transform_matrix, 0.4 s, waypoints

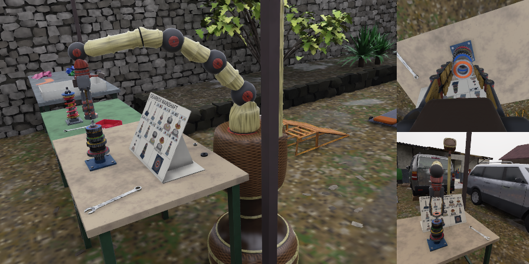R 758 -200 261, -1 0 -100, -22 -98 0, 59. Base. Camera 985 1333 670, -42 -84 -35, -88 48 -7
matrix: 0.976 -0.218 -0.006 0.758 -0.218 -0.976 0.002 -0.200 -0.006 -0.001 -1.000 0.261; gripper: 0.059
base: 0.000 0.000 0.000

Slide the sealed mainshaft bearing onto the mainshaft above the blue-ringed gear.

matrix: 0.976 -0.218 -0.008 0.759 -0.218 -0.976 0.004 -0.200 -0.008 -0.002 -1.000 0.257; gripper: 0.049
